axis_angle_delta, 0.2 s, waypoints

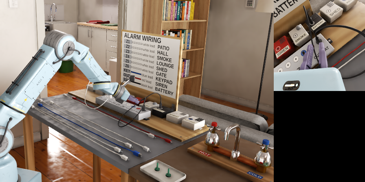R 631 -350 877, 43 -75 -50, -87 -50 0, 17. Base. Camera -759 -726 1344, 93 25 -28, 27 -96 4

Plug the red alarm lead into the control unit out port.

position: -1.3 1.2 3.5; rotation: 0.56 -0.59 -0.58 4.7
base: 0.0 0.0 0.0
